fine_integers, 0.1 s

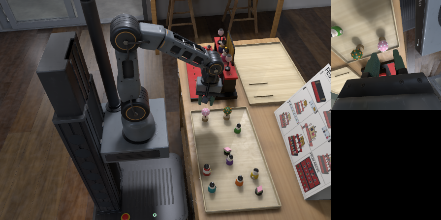R 348 19 127, -10 1 -99, -99 13 10, 35. Base. Camera 175 -831 962, 0 70 -72, 100 -6 -6
34794,1946,12704,20175,-23094,-1107,3530,0,0,0

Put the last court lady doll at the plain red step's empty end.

34375,-4449,12154,15803,-25763,-1040,3530,10,0,-1
